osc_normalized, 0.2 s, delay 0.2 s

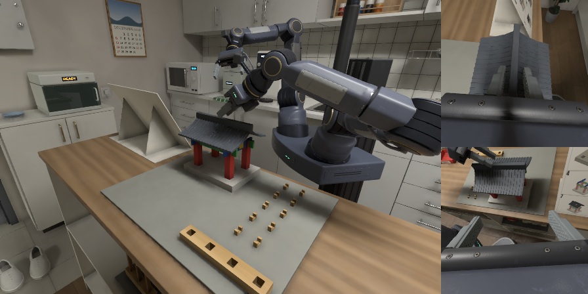R 411 -108 1202, 29 70 -66, 83 -53 -19, 110. L 480 182 1105, 48 -58 -66, -77 -63 0, 28. Base. Camera 610 846 1269, -16 -91 -38, -99 17 1

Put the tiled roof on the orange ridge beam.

[0.000, 0.000, 0.000, 0.000, 0.000, 0.000, -1.00, -0.091, 0.110, 0.227, 0.000, 0.000, 0.000, -0.24, 0.000, 0.000, 0.000]
